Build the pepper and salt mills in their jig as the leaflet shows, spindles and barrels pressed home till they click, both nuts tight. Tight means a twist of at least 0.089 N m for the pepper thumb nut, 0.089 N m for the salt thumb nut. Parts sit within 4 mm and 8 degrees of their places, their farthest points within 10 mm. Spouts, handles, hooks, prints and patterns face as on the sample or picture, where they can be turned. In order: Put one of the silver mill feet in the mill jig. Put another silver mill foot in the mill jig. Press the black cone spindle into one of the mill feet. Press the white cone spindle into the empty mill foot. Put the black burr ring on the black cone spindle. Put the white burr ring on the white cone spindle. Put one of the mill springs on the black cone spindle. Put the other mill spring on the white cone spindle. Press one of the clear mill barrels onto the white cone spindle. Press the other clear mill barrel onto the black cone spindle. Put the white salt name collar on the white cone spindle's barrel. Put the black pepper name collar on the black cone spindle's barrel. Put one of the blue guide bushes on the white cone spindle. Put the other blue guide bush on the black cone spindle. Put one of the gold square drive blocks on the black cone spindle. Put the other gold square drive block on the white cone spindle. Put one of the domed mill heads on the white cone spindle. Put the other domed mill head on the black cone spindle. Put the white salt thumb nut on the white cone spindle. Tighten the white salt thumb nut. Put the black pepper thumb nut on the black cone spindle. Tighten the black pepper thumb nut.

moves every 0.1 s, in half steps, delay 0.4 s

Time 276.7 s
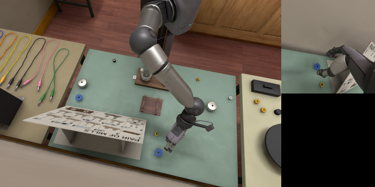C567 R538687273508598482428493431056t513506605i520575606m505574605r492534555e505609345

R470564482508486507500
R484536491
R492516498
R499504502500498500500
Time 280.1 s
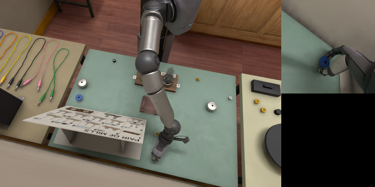C567 R527722268500600500445500416040t513513605i520566606m505564605r492534556e509631339

Rt500509499i500498499m500496499r500500498
Rt501511499m500495499
Rt501508499m500497499r500500497
Ri500497500m500496499
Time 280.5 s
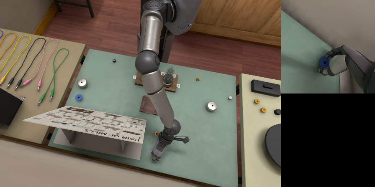C567 R527722268500600500445500416037t513512605i520561606m505562606r492534556e509631339

Rr500500498
Ri499496499r500500498
Rt500508499r500500498
Rm500495499r500500498
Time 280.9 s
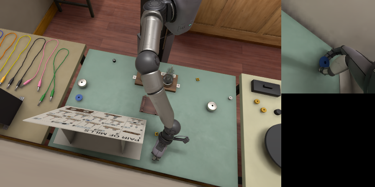C567 R527722268500600500445500416035t513514605i520561605m505562605r492534554e509631339

Rr500498499
hold
hold
Rr500499500
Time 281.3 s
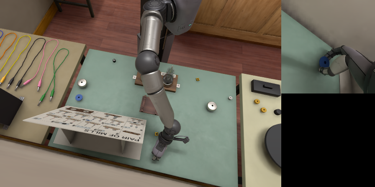C567 R527722268500600500445500416034t513514604i520561605m505562605r492534551e509631339

hold
Rr500499501
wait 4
R501474502
R503448505
R507416517
R511398533
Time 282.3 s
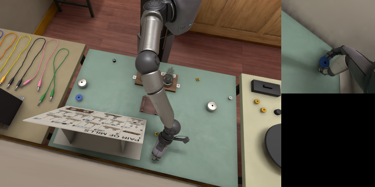C567 R527722268500600500445500416034t513514604i520561605m505561605r492531551e509631339

R516384549
R521380563
R523380570
R525382575e447434543
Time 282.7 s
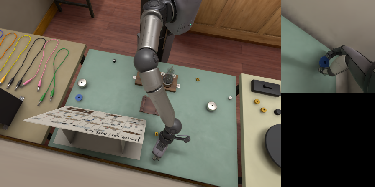C567 R527716268500600500445500416034t513514604i520561605m505561605r492531551e507626340

R524386580
R525388583502498501500
R522398586
R520410586
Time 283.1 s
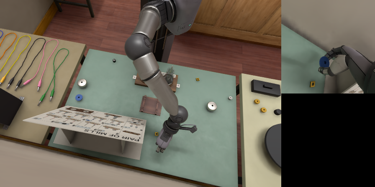C567 R530698276500600499445500416034t513514604i520561605m505561605r492531551e500613345

R517432576
R513452560
R509472538
hold
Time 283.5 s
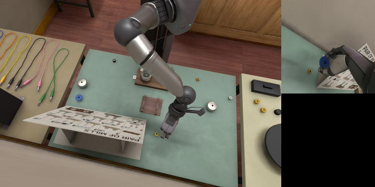C567 R533680289500600500446500416034t513514604i520561605m505561605r492531551e492604352

R504494507500500500500
hold
hold
hold
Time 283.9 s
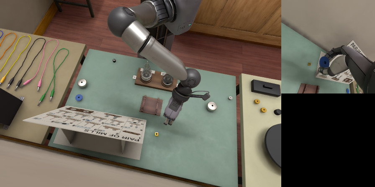C567 R535671299500600500446500416034t513514604i520561605m505561605r492531551e488600357

hold
hold
R502500501
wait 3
B497500500
B488501500
B475502499
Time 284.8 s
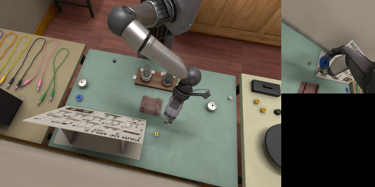C567 R536671300500600500446500416034t513514604i520561605m505561605r492531551e488600357

B461502499
B450502498
R498496508 B441503498
B437504498
B435504498
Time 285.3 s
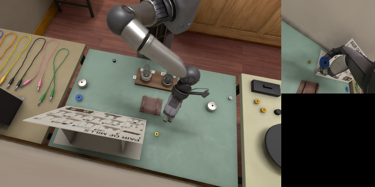C567 R534672303500600501446500416034t513514604i520561605m505561605r492531551e486600362

B436503498
B440503498
B447503498
B457502499
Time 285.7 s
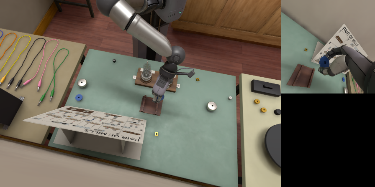C567 R523671326500600500445500416034t513514604i520561605m505561605r492531551e476600383

B469501499
B483501499
hold
hold
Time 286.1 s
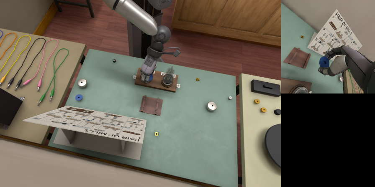C567 R512671349500600500445500416034t513514604i520561605m505561605r492531551e465600406

hold
hold
hold
hold
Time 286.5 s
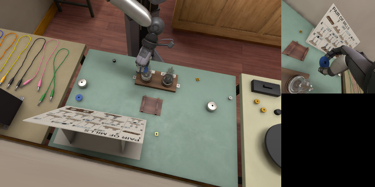C567 R508671358500600500445500417034t513514604i520561605m505561605r492531551e461600415

hold
hold
R506492521
R509488545
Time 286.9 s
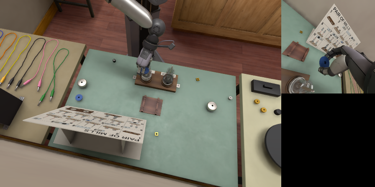C567 R508671357500600500445500417034t513514604i520561605m505561605r492531551e461600414

R514488571500498500500
R516494584
R516502578
R514506563
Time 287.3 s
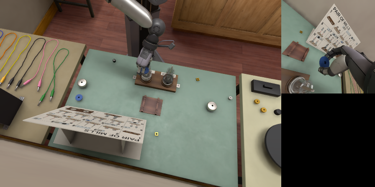C567 R509671357500600500445500417034t513514604i520561605m505561605r492531551e461599414

R509506538
hold
hold
hold
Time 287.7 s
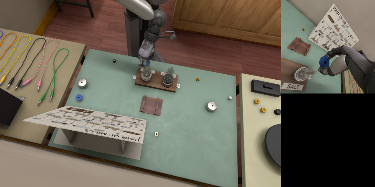C567 R511670369500600500446500416034t513514604i520561605m505561605r492531551e459598417

hold
R506504502
R510510501
R510512501
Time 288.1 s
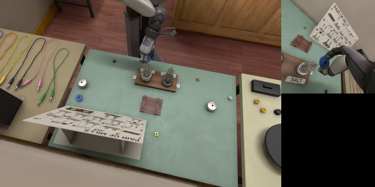C567 R512671373500600500446500416034t513514604i520561605m505561605r492531551e459597418

R508512500
R504510501
R501512502
R501518502
R501526502
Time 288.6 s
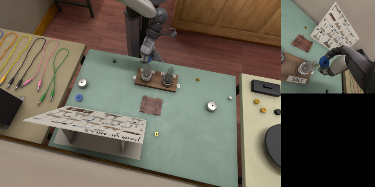C567 R513672373500600500446500416034t513514604i520561605m505561605r492531551e460597417

R502530501
R501532502
R501532502
R501532502
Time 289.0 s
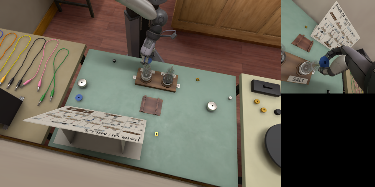C567 R513675373500600500446500416034t513514604i520561605m505561605r492531551e461598416

R502532501
R502530501500502500500
R502524501500514500500
R501514502500530500500
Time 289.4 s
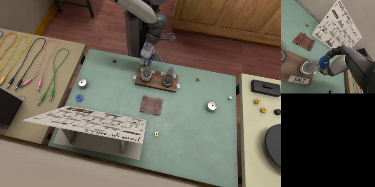C567 R513680373500600500445500416034t513514604i519561605m505561605r492531551e463599414

R502508501500542500500
R502506501500548500500
R501506502499550502500
R501506502499548502500
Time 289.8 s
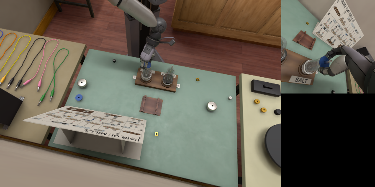C567 R513685373500600500443500418034t513514604i519561605m505561605r492531551e465600412

R501506502500538500500
R502506501500526500500
R501504502500514500500
hold
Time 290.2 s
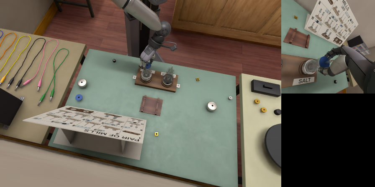C567 R513686373500600500423500436034t513514604i519561605m505561605r492531551e471600409

hold
R502500501
hold
hold
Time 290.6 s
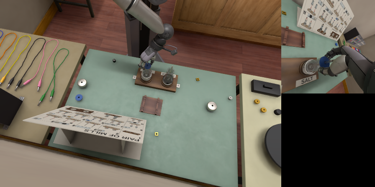C567 R513687373500600500415500448034t513514604i519561605m506561605r492531551e475601407

Rt500504500i500498500m500498500
Rt501500500i500500501m500499500
Rt500499500i500502500m500502500
Rt500497500i500503500m500503500
Rt500496500i500504500m500504500
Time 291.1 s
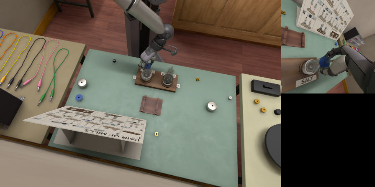C567 R513687373500600500415500448034t513514604i519561605m506561605r492531551e475601407

Rt500492500i500508500m500509500r500501501
Rt500493500i500510500m500510500r500502503
hold
Rr500502503
hold
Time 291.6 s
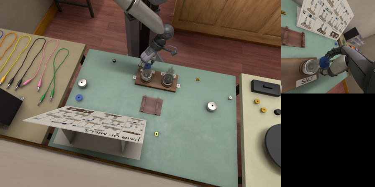C567 R513687373500600500415500448040t512511605i520564605m506564605r492531551e475601407

hold
hold
R501474502
R499446502e478486516
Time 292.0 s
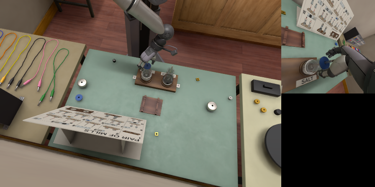C567 R513687373500600500415500448057t512505605i520574605m506574605r492533555e475601407

R494414500498502499500
R484396499
R466402494500504500500
R449422489500506500500
R425458479502510501500
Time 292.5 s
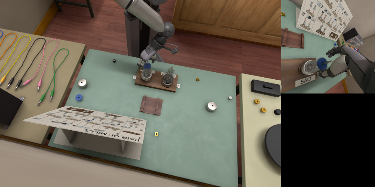C567 R513683373500600500415500448057t512504605i520574605m506574605r492534555e474600408

R406490472500512500500
R392520465500514500500
R384542463499516502500
R382556462499518502500
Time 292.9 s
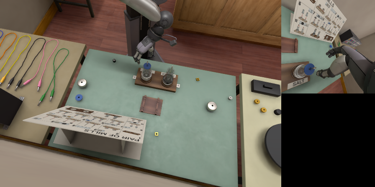C567 R507668372500600500413500450057t512504605i520574605m506574605r492534555e466596414

R382564462499520502500
R382568462499520502500e451562510
R383568460500520500500
R383568460499520502500
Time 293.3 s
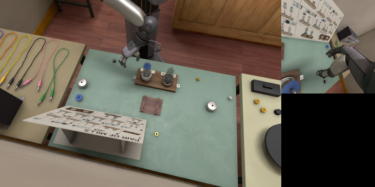C567 R490671366501600500410501457057t512504605i520574605m506574605r492534555e454601418

R383568460499520502500
R383568460499520502500
R383566460499518502500
R380564461499518502500
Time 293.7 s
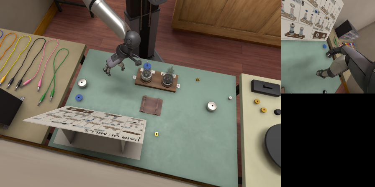C567 R471682359501600500405501467057t512504605i520574605m506574605r492534555e446611420

R378562461499516502500
R378560463498516499500
R379560465498514499500
R382558468
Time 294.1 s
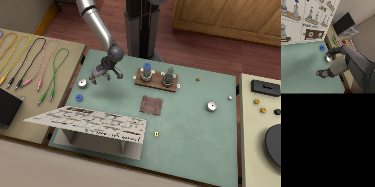C567 R452693353500600501403500478057t512504605i520574605m506574605r492534555e443618420

R392554471
R413544478
R436532485
R463518491
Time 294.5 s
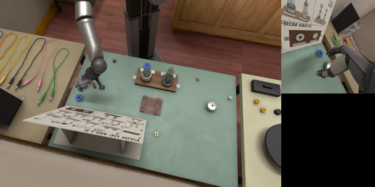C567 R432703347501600501401501486057t512504605i520574605m506574605r492534555e444623417

hold
hold
hold
hold
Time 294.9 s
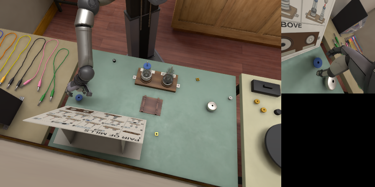C567 R418710343501600501401501487057t512504605i520574605m506574605r492534555e447629413

R501518504
R501536504
R501550504
R503552505
R503544503
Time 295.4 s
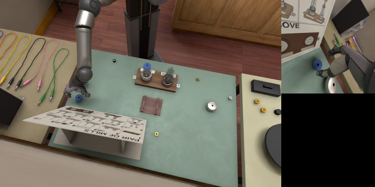C567 R416711342500600500401500487057t512504605i520574605m506574605r492534555e448630412

R503532503
R501518502
hold
hold
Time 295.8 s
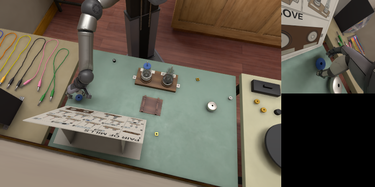C567 R416718343500600500401500487057t512504605i520574605m506574605r492534555e451633409

hold
hold
hold
hold
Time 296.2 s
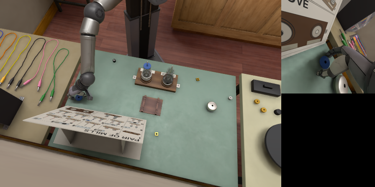C567 R416722343500600500401500487057t512504605i520574605m506574605r492534555e452636408

R502496501
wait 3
Rt500504500i500496500m500496500
Rt500505500i500495500m500495500
Rt500505500m500495500
Rt500504500i500495500m500495500
Rt500504500i500495500m500495500
Rt500504500i500495500m500495500
Rt500504500i500495500m500495500
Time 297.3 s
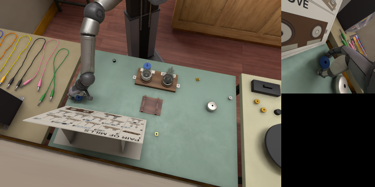C567 R416722343500600500401500487052t512507605i520571605m506571605r492534555e453636408

Rt500504500i500495500m500495500
Rt500504500i500495500m500494500
Rt500499500i500495500m500499500
Rt500504499i500499499m500498499
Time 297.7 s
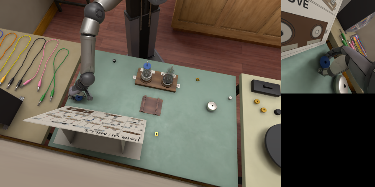C567 R416722343500600500401500487041t513512605i520565605m506565605r492534555e453636408

Rt501509498i500498499m500497498r500500498
Rt501513498i500497499m500496498
Rt501511499r500500497
Ri499495499m499494499
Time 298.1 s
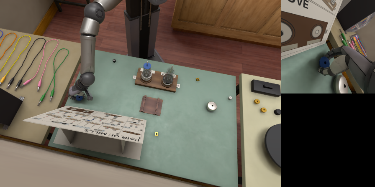C567 R416722343500600500401500487036t513513605i520561606m506561606r492534555e453636408

Rr500500498
Rr500500498
Rr500500498
hold
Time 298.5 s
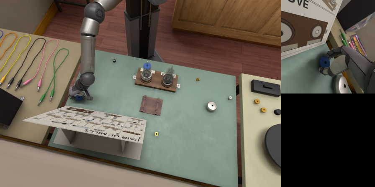C567 R416722343500600500401500487034t513515604i520561605m506562605r492534553e453636408

Rr500498499
hold
hold
Rr500499501
hold
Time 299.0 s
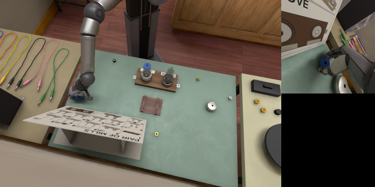C567 R416722343500600500401500487034t513514605i520561605m505561605r492533550e453636408

Rr500499501
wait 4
R501472502
R506444502500496500500
R526420504500490500500
R553410504500480500500
R586412505500472500500
R609416506499464502500
